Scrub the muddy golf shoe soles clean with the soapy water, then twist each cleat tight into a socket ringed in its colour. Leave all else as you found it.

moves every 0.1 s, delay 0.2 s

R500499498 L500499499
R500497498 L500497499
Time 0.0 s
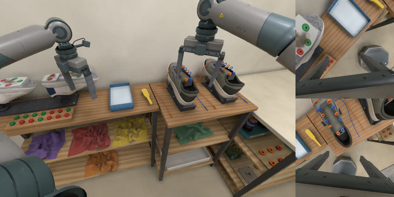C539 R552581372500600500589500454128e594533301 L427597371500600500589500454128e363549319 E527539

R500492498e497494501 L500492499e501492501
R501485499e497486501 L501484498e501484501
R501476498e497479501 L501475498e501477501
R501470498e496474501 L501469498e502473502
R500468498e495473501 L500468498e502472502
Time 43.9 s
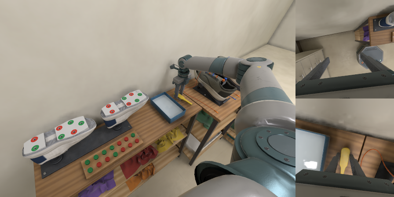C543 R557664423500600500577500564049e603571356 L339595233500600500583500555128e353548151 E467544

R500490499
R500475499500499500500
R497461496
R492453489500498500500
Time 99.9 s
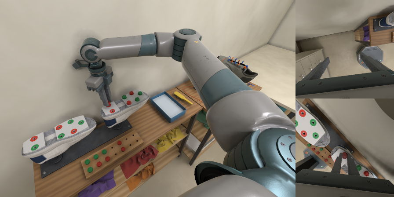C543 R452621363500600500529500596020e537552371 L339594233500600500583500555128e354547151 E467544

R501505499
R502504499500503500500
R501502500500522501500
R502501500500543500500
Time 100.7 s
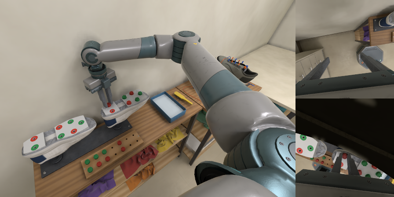C543 R452623363500600500570500571020e537554371 L339594233500600500583500555128e354547151 E467544

R501501500500546500500 Le499501501
R501501499500525500500
hold
hold
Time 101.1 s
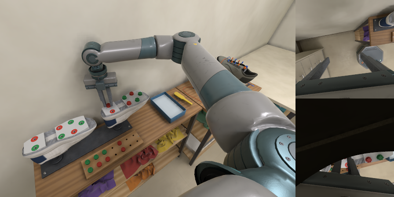C543 R452623363500600500599500511020e537554371 L339594233500600500583500555128e354548151 E467544

hold
hold
R501499500500500500500
hold
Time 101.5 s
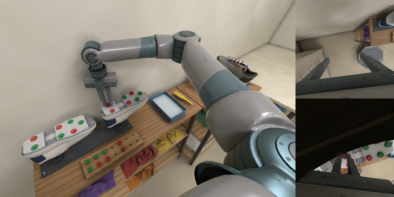C543 R452623363500600500600500509020e537553371 L339594233500600500583500555128e353548151 E467544

hold
hold
hold
hold
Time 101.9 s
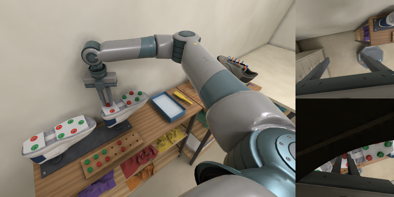C543 R452623363500600500600500509020e537553371 L339594233500600500583500555128e354548151 E467544

hold
hold
R501499500500500500510
R501499500500500500508
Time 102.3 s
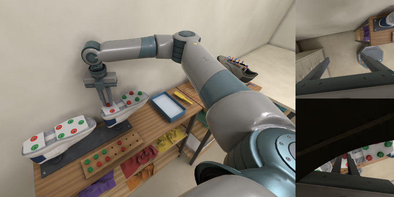C543 R452623363500600500600500509020e537553371 L339594233500600500583500555128e354548151 E467544

R502499499500495500500
R502500499500478500500
R502500499500460500500
R501500499500447500500
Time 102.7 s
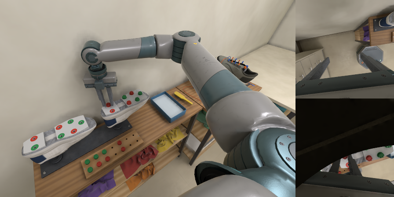C543 R452623363500600500599500512028e537553371 L339594233500600500583500555128e354548151 E467544

R501499500500443501500e499501500
R501499500500441501500
R502499500500445500500
R502500499501462500500
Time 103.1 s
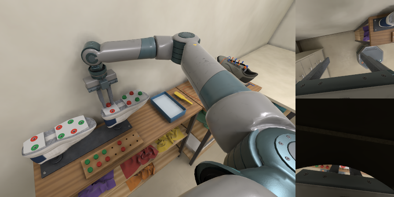C543 R452624363500600500570500572028e538555371 L339594233500600500583500555128e354548151 E467544

R501499500501480500500
hold
hold
hold
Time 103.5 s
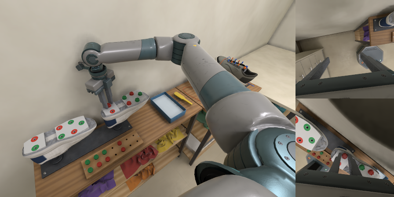C543 R452624363500600500542500591028e537555371 L339595233500600500583500555128e354548151 E467544

R502499499500501500472
hold
hold
hold
